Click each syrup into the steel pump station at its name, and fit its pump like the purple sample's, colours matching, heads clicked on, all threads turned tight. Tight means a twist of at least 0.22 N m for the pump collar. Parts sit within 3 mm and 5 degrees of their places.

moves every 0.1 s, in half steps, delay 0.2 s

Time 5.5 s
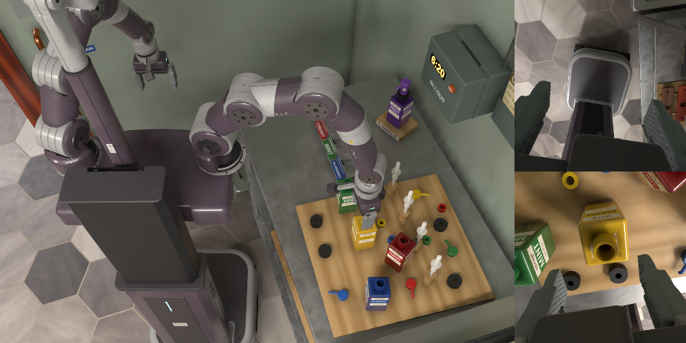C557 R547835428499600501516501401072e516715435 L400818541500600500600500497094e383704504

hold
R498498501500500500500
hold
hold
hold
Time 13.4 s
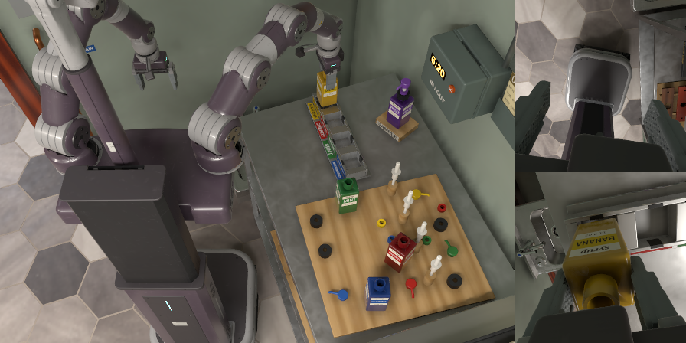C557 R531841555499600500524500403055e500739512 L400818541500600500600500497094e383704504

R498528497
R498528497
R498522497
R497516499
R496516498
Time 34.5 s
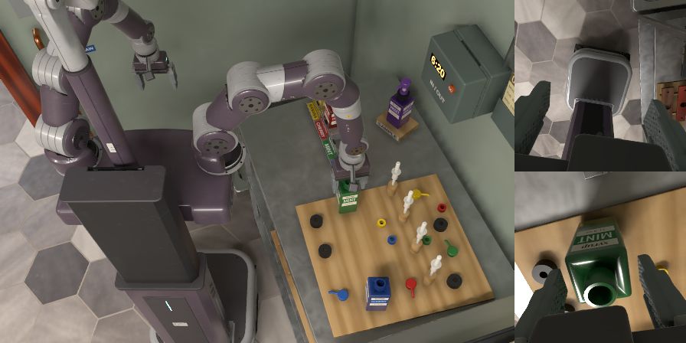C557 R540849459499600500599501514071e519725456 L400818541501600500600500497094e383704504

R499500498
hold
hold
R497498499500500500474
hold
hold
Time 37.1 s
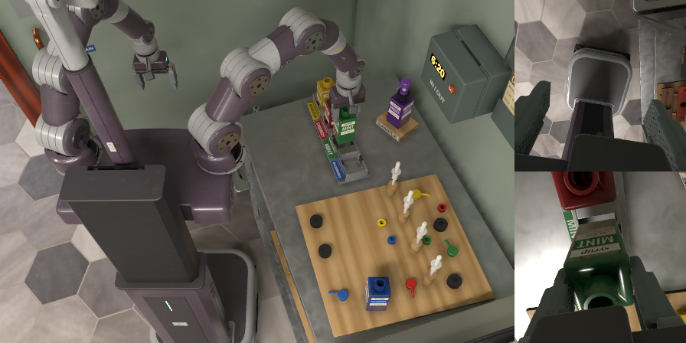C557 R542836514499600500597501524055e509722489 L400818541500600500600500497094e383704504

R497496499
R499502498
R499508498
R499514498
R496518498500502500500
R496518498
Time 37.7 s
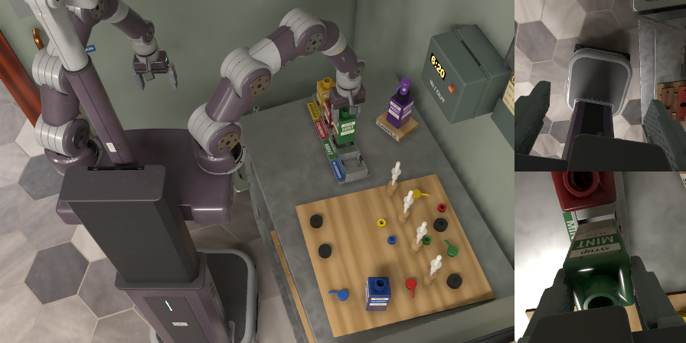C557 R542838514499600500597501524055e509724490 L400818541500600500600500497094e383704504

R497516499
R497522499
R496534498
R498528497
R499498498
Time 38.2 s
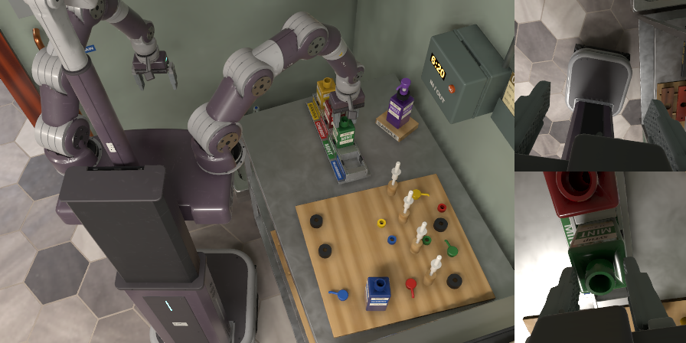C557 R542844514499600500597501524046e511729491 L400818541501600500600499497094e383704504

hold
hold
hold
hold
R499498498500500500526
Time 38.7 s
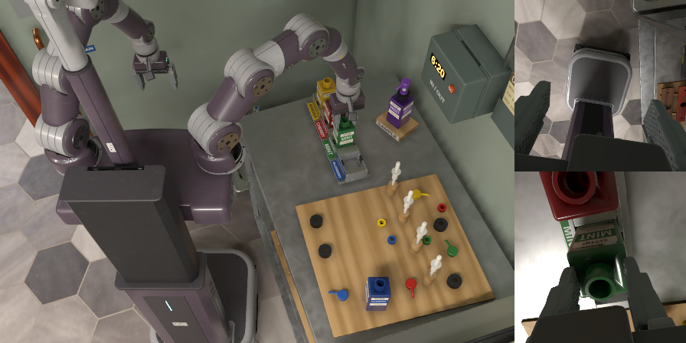C557 R542844514499600500597501524045e511729491 L400818541500600500600500497094e383704504

hold
R499498498
hold
hold
R496506498
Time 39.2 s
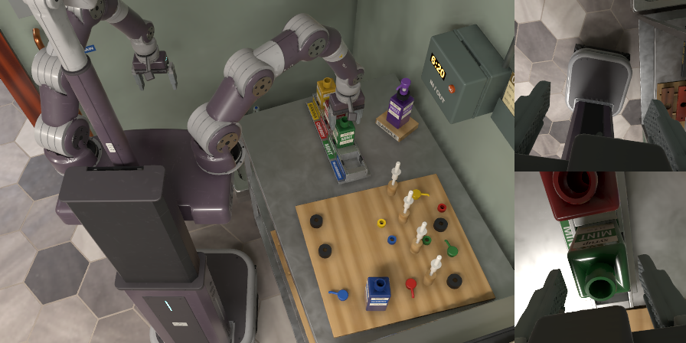C557 R542844514499600500597501524071e511729491 L400818541500600500600500497094e383704504

R496516498
R498524497
R499524498
R499516498
hold
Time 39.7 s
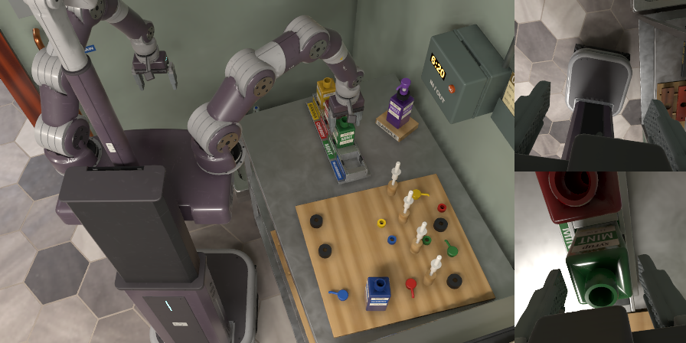C557 R542848514499600500597501524071e512732492 L400818541501600500600499497094e383704504

R496498498
hold
hold
hold
R499498498502500499474
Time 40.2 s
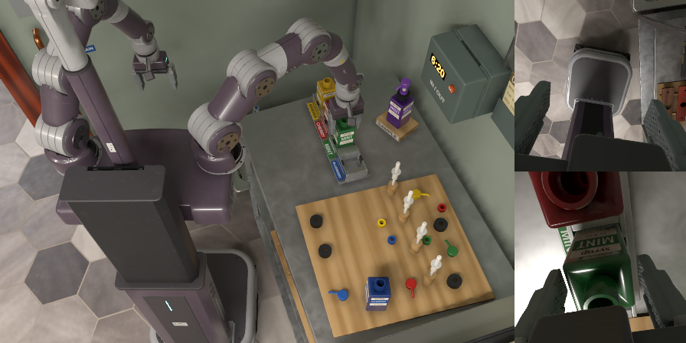C557 R541850514499600500597501524071e512733492 L400818541501600500600500497094e383704504

hold
hold
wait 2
R499492498
hold
R499490498
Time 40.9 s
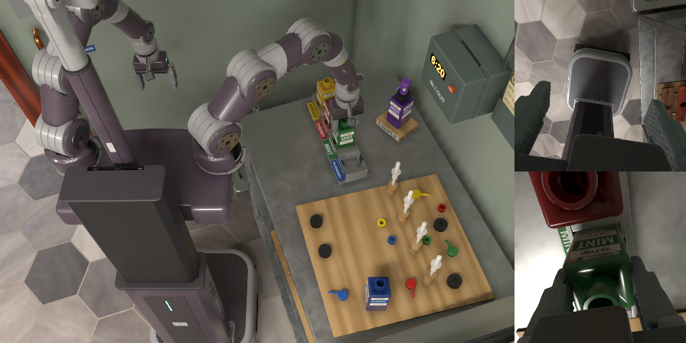C557 R542850514499600500597501524055e512733492 L400818541500600500600500497094e383704504

hold
hold
R496496498
hold
hold
hold
R497498499
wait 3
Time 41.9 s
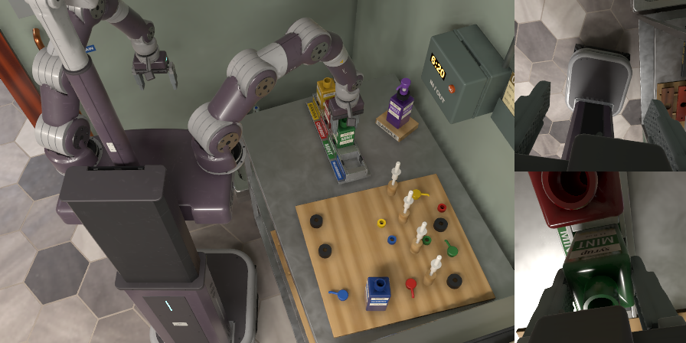C557 R542850514499600500597501524056e512733492 L400818541500600500600500497094e383704504

R499498498500500500516
hold
hold
hold
R496494498
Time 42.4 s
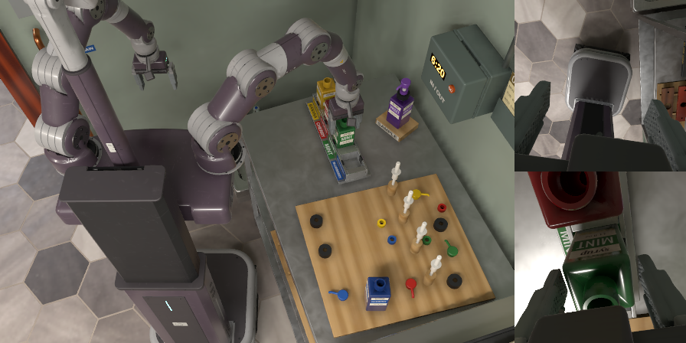C557 R542850514499600500597501524072e512733492 L400818541500600500600500497094e383704504

R498480497
R498464497
R500446488500504500500
R500438477500510500500
R502448448500520500500
R504468419500530500500
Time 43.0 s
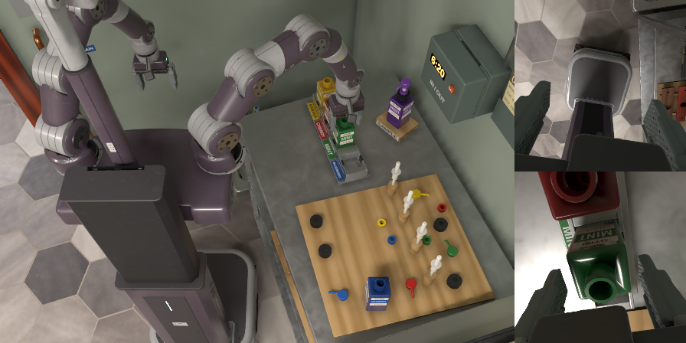C557 R542842513499600500598501522072e510725489 L400818541500600500600500497094e383704504

R506484399500538500500
R507492389500544500500
R507496385498546501500
R507496385498546501500
R507496385498544501500
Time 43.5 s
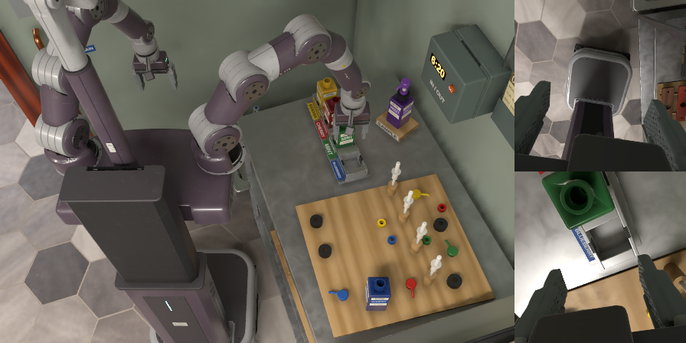C557 R544836491500600501600500491072e512718473 L400818541500600500600500497094e383704504

R507498385499544498500
R507498382499546498500
R506496383498546501500
R506496383498546501500
R507498385497544499500
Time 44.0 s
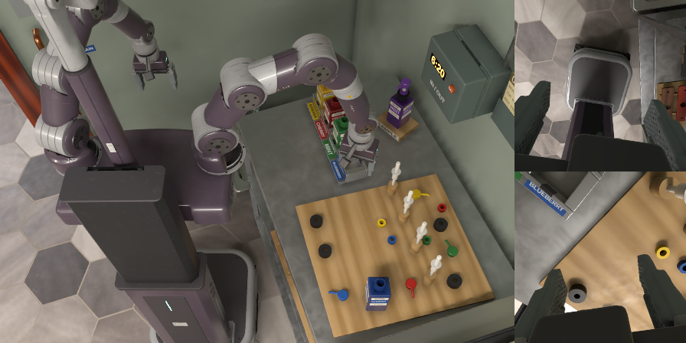C557 R546836462500600501588501452072e515716455 L400818541501600500600499497094e383705504

R507498382497546499500
R507498382498546501500
R507498385498546501500
R507498385498546501500
R507498385499544498500
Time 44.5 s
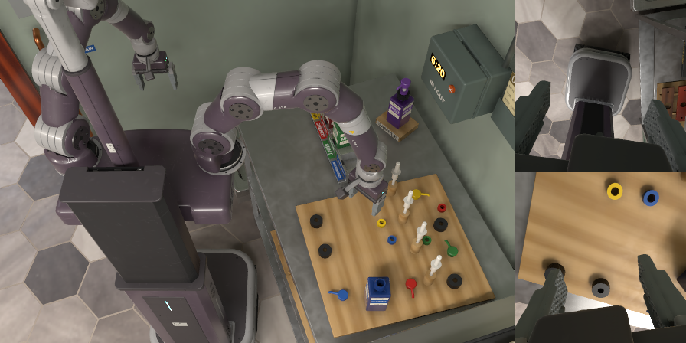C557 R549835432500600501562501422072e515717436 L400818541501600500600499497094e383704504

R507496382499544498500
R506496383498546501500
R507498385498546501500
R506500388498544501500
R505498395497542499500
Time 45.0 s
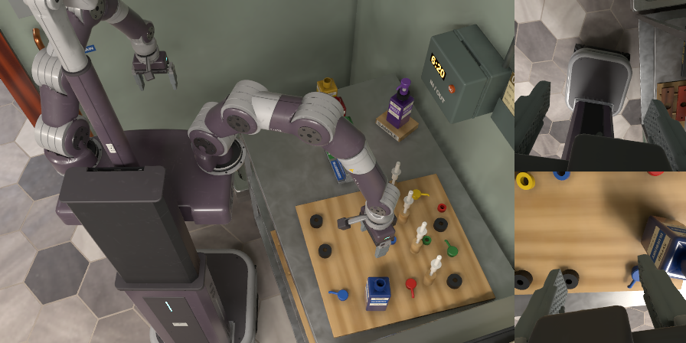C557 R552835403499600502526502404072e513722419 L400818541501600500600499497094e383704504

R504498416497532499500
R503498445497522499500
R500498472
hold
R499498498500502500500
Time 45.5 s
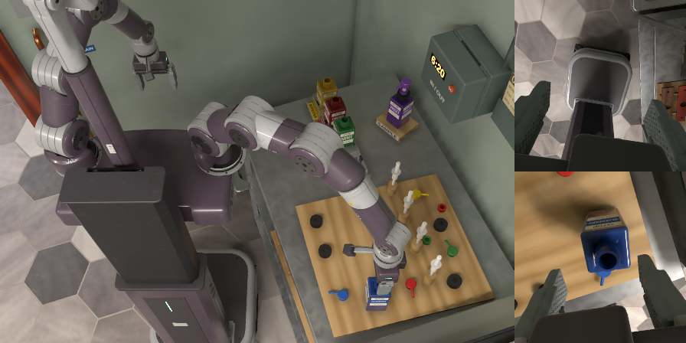C557 R554835382500600501498501400072e512728410 L400818541501600500600499497094e383704504

R498498501
hold
hold
hold
R499498503
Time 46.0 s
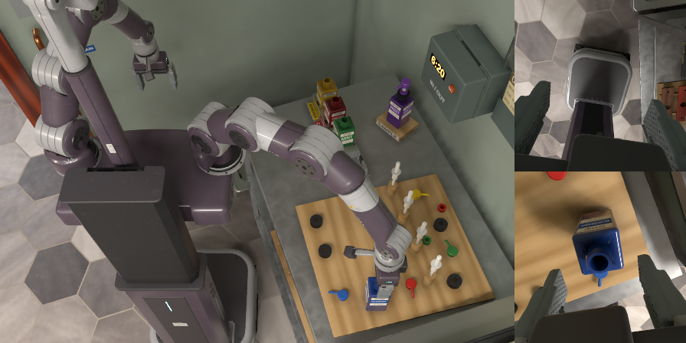C557 R554835382500600501497501400072e512728409 L400818541500600500600500497094e383704504

hold
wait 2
R498514501
R498530501
R499544503
R499550503
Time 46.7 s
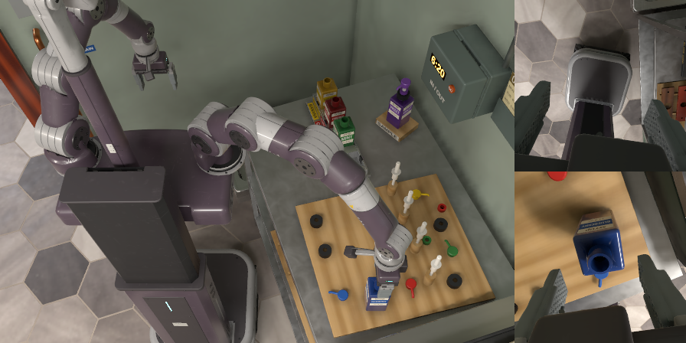C557 R554837382500600501497501400072e513731409 L400818541501600500600499497094e383704504

R498548501499498498500
R498542501
R497530499
R498522501
R498510501
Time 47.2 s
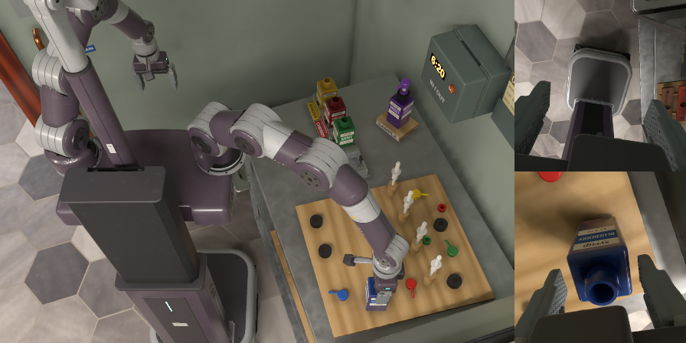C557 R554849382500600501498501400072e515740408 L400818541501600500600500497094e383704504

R498502501
hold
hold
R498498501500500500474
hold
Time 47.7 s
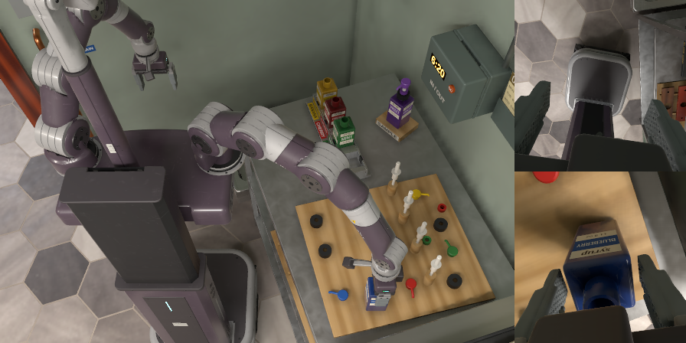C557 R554851382500600501498501400072e516741407 L400818541500600500600500497094e383704504

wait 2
R498496501
R498486504
R498474508
R497464530500498500500
R495458554500496500500
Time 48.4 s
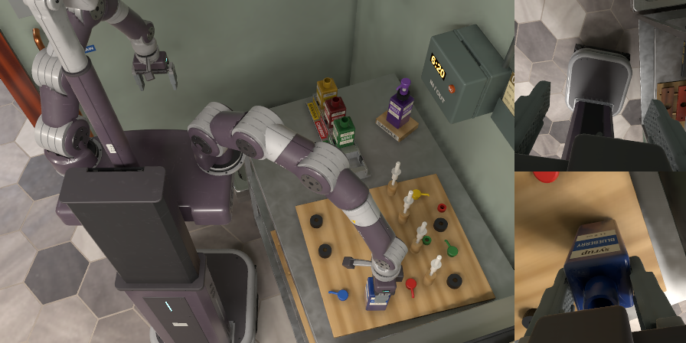C557 R554850383500600501498501400054e515739408 L400818541500600501600500497094e383704504

R494466585500494500500
R494476601500494500500
R494486612500492500500
R495486610500492500500
R493486611501492502500
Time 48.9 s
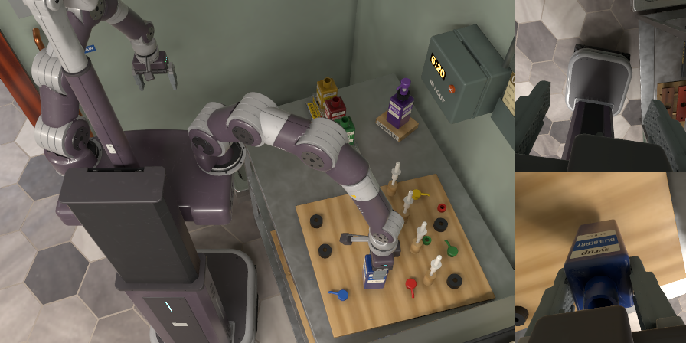C557 R553843401500600500502500400054e516728420 L400818541500600501600500497094e383704504

R494486612503492501500
R494486612503492501500
R493486611500492500500
R493486611500492500500
R494488612502492499500
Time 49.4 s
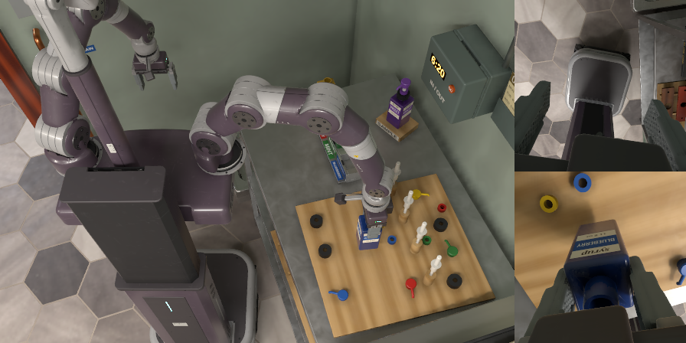C557 R551841429500600500509500400054e518721438 L400818541500600500600500497094e383704504

R493488611503492501500
R493488611501492502500
R495486610500494500500
R495486610502494499500
R495488610502492499500
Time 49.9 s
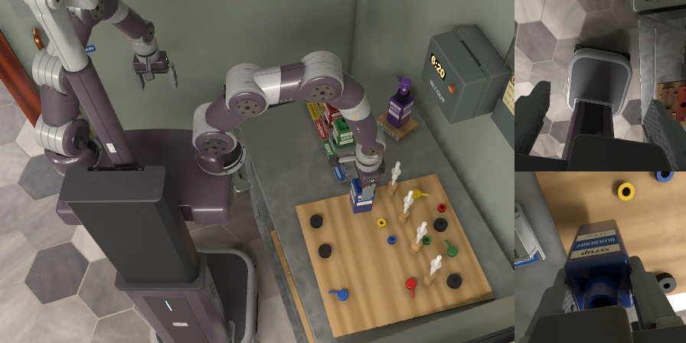C557 R549839458499600500516500401054e517719457 L400818541500600500600500497094e383704504

R495488610502492499500
R495490605500492500500
R495492598500492500500
R496494572
R498494543
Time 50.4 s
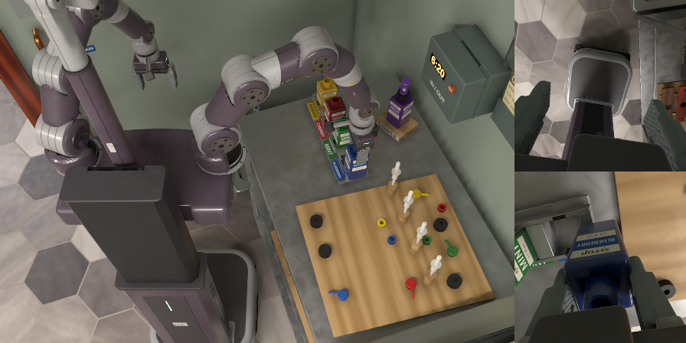C557 R548837486499600499522499403054e514720474 L400818541500600500600500497094e383704504

R498494520503498501500
hold
hold
hold
hold
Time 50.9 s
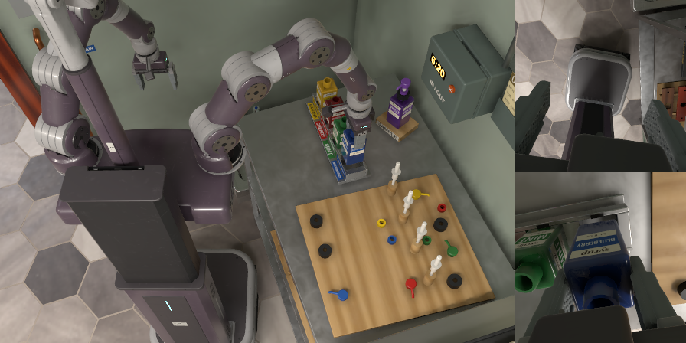C557 R547837494499600500524500403055e513720477 L400818541500600500600500497094e383704504

hold
R498494497
hold
hold
hold
R496502498
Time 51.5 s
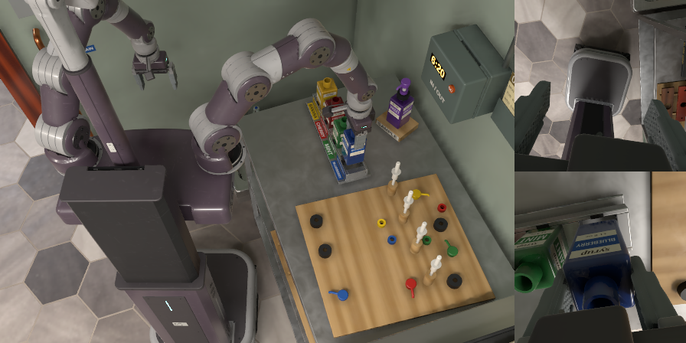C557 R547837494499600500524500403055e513720477 L400818541500600500600500497094e383704504

R496508498
R496514498
R499516498
R498518497
R496518498
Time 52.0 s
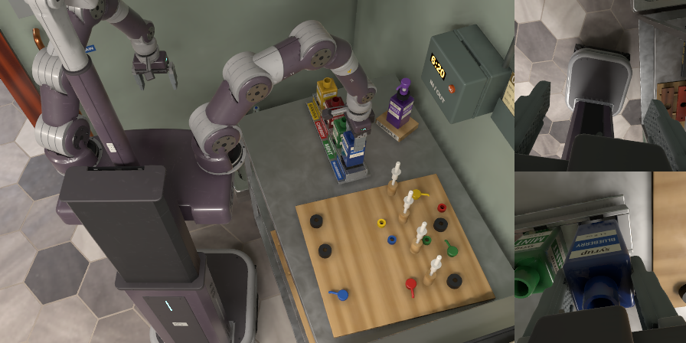C557 R547840494499600500524500403056e514723478 L400818541500600500600500497094e383704504

R497522499
R497528499
R499528498
R498524497
R498518497
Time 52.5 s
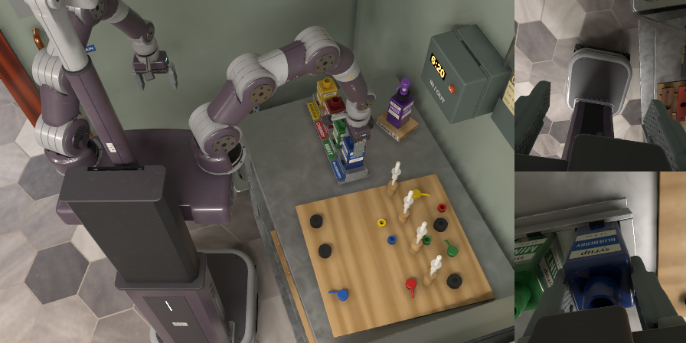C557 R547848494499600500524500403056e517729479 L400818541500600500600500497094e383704504

R496516498
R496520498501500497500
R497528499
R499528498
hold
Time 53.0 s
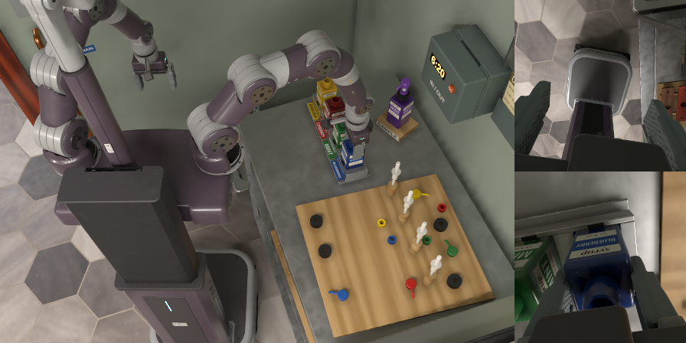C557 R547850494500600500524500403056e518731479 L399818541501600500600499497094e383705504

R499516498
R497508499
R497498499
R499492498
R499490498
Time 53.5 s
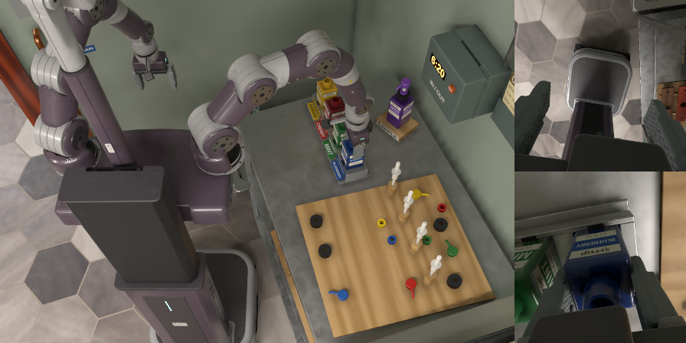C557 R547850494500600500524500403056e517731479 L400818541500600500600500497094e383705504

hold
hold
hold
R496494498
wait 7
R496496498500500500516
R496498498
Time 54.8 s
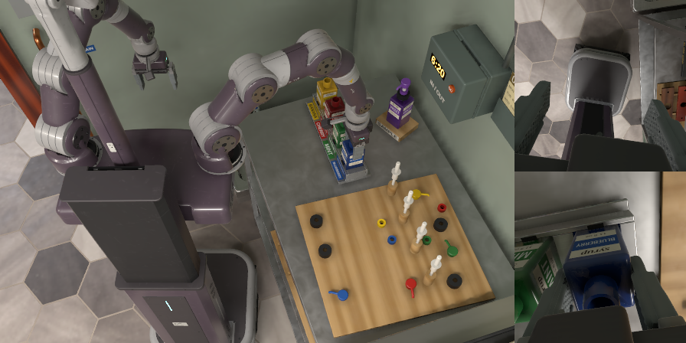C557 R547850494500600500524500403056e517730479 L400818541500600500600500497094e383704504

hold
R499498498
hold
R499488498
R499472498
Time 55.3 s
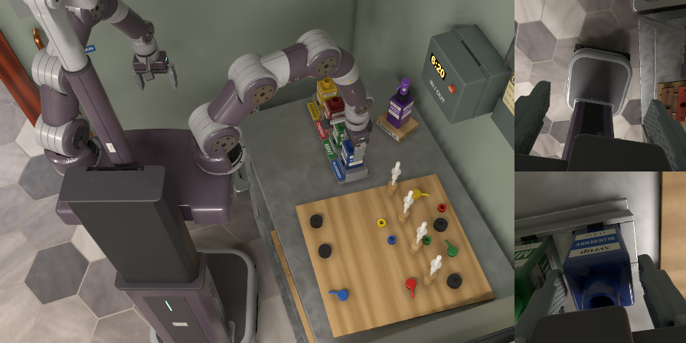C557 R547850494500600500524500403072e517730479 L400818541500600500600500497094e383704504

R502450496
R508430490
R523430472
R546442452
R565456434
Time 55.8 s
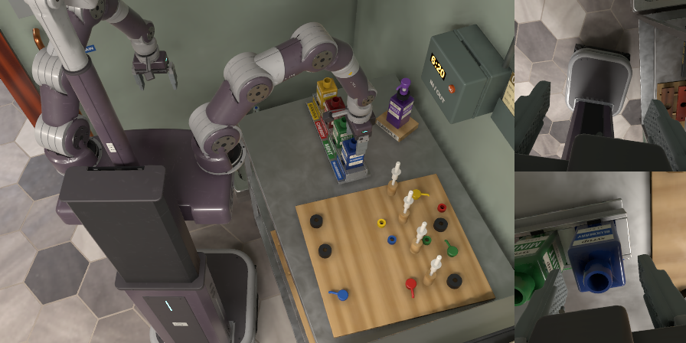C557 R550837492500600500524500403072e514721476 L400818541501600500600499497094e383704504

R575466426
R577474422
R577478425
R562482436
R541488455
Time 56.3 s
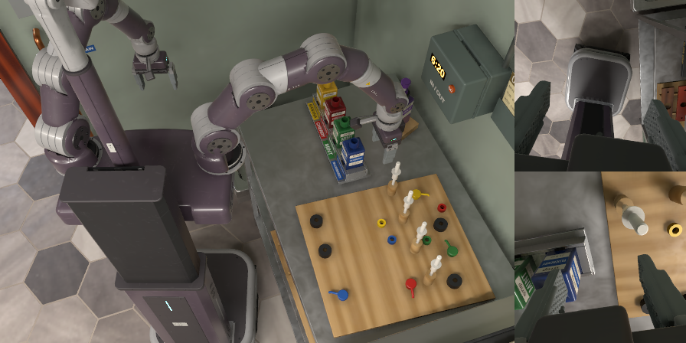C557 R569829474499600501524501403072e521722463 L400818541501600500600500497094e383704504

R522494473
R510496489
R501498497
hold
R497498499500498500500
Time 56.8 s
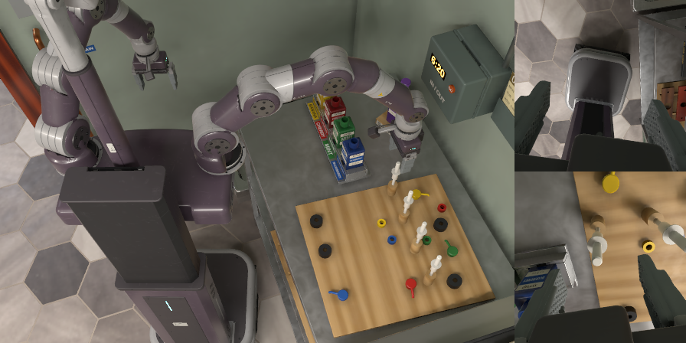C557 R575827468500600501524501403072e523724460 L400818541501600500600500497094e383704504

R497494499 L499494498
R497480499500500500500e503486501 L499482498e502482499
R499464498e503468501 L496464498e500466500
R499448498e502454499 L496450498e499452498
R496444498e499452498 L496446498e500450496
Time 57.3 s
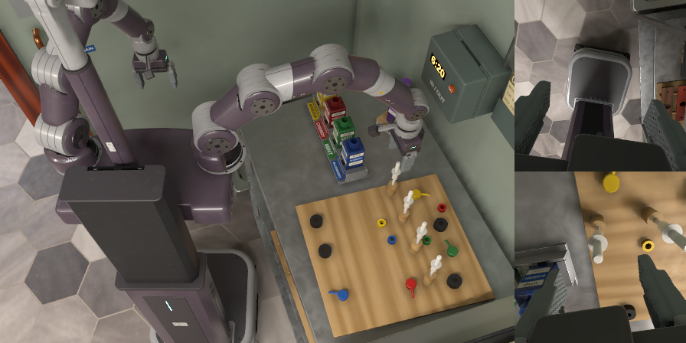C557 R576824468500600500525500403072e523721460 L400815541500600500600500497094e382701504

R496446498e499454498 L499448498e501452497
R498452497e502458499 L499452498e502454499
R499454498e503460501 L499454498e502456499
R497456499e503460501 L497456499e500458500
R497458499e503462501 L497460499e501460502
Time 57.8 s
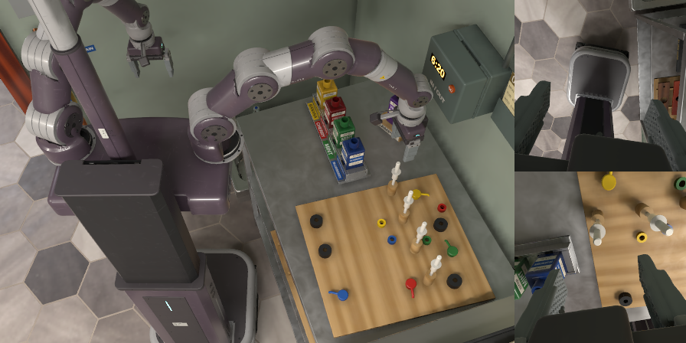C557 R575811468500600500525501403072e523708460 L400802541500600500600500497094e382688503

R497468499e504468500 L496468498e504466507
R497482499e505482501 Le504478507
hold
hold
R498496497
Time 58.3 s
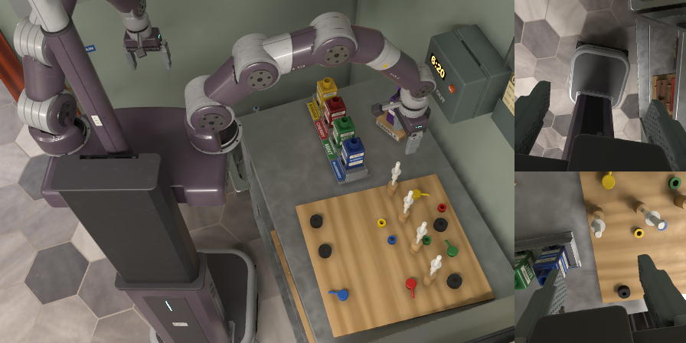C557 R575805468500600500525501403072e523702460 L400796541500600500600500497094e383682504

L497496499
R496498498500500500462
R497508499
R497522499
R498546501
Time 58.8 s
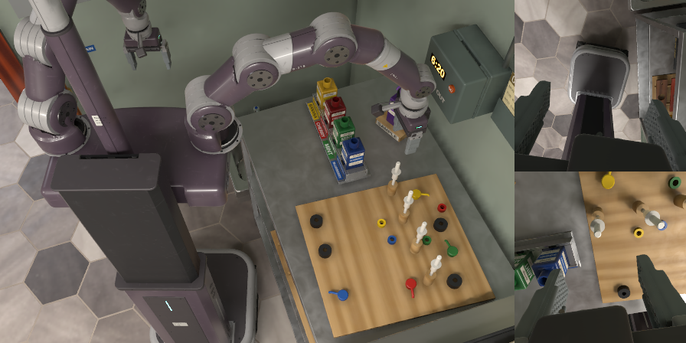C557 R575805468499600500525500403038e523702460 L400795541501600500600499497094e383681504

R498566501
R498578501
R500576500
R500558500
R498536501
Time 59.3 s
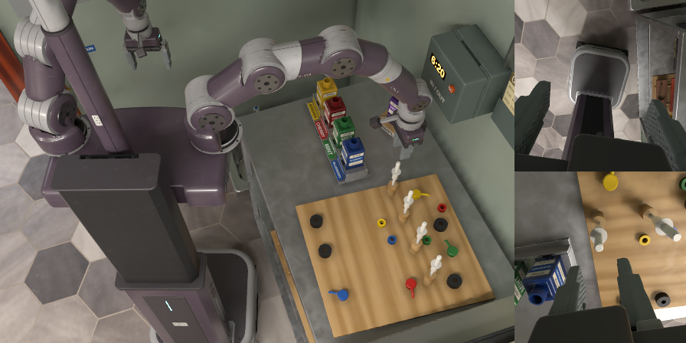C557 R575822469499600500525500403034e528714461 L400795541501600500600500497094e383681504

R497516499
hold
hold
hold
R497510499
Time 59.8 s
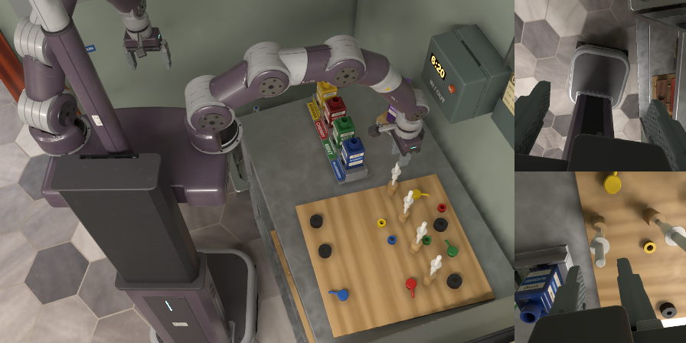C557 R576827469499600500525500403034e529719461 L400795541501600500600499497094e383681504

R497522499
R497534499
R499540498
R497540499
R497534499
R497524499
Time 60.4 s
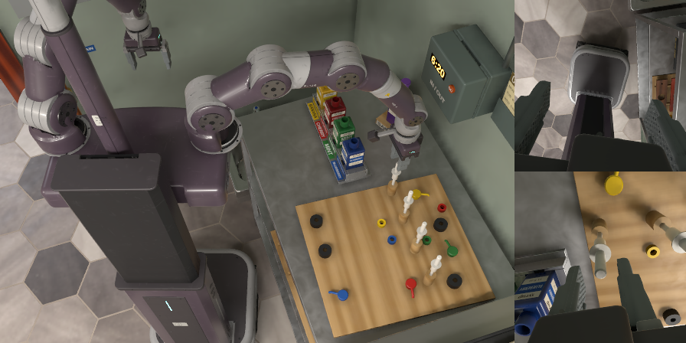C557 R576836469499600500525500403034e530726461 L400795541501600500600500497094e383681504

R498516497
R498508497
hold
R497498499
hold
